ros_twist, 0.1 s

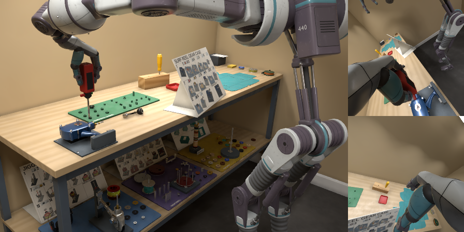R 597 68 567, 0 0 -100, 100 0 0, 119, tips 21 -14 152, 30 130 154, 6 130 155. L 281 755 252, -1 0 -100, -41 91 0, 36, tips 21 -29 153, 30 -85 155, 6 -86 155. Base. Camera -923 989 584, 83 -42 -37, -44 -90 3

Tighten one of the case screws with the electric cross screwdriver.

right_twist: {linear: {x: 0.000, y: 0.000, z: 0.000}, angular: {x: 0.00, y: 0.00, z: 0.00}}
right_gripper: {position: 0.119}
right_thumb: {thumb_x: 0.000, thumb_y: 0.000, thumb_z: 0.000}
right_index: {index_x: 0.000, index_y: 0.000, index_z: 0.000}
right_middle: {middle_x: 0.000, middle_y: 0.000, middle_z: 0.000}
left_twist: {linear: {x: -0.004, y: 0.005, z: -0.066}, angular: {x: 0.00, y: 0.00, z: 0.00}}
left_gripper: {position: 0.021}
left_thumb: {thumb_x: 0.000, thumb_y: 0.000, thumb_z: 0.000}
left_index: {index_x: 0.000, index_y: 0.000, index_z: 0.000}
left_middle: {middle_x: 0.000, middle_y: 0.000, middle_z: 0.000}
cmd_vel: {linear: {x: 0.000, y: 0.000}, angular: {z: 0.00}}
